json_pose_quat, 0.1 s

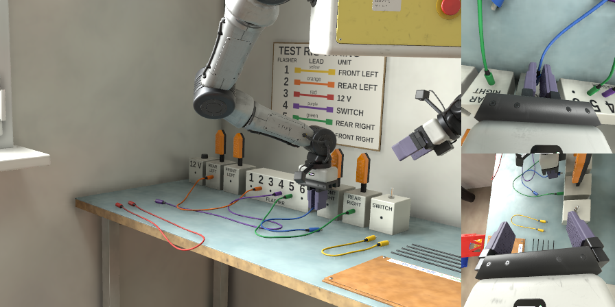R 239 -119 227, 41 68 -61, 80 -59 -12, 94. L 422 54 50, 3 -4 -100, 74 67 0, 11. Base. Camera -1182 351 456, 99 -4 -17, -3 -100 2
{"right": {"position": [0.239, -0.119, 0.227], "rotation": [0.245, -0.811, -0.382, -0.369], "gripper": 0.094}, "left": {"position": [0.422, 0.054, 0.050], "rotation": [0.023, 0.405, 0.914, -0.010], "gripper": 0.011}, "base": [0.000, 0.000, 0.000]}

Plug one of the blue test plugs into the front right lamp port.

{"left": {"position": [0.427, 0.050, 0.050], "rotation": [0.023, 0.405, 0.914, -0.009], "gripper": 0.000}}
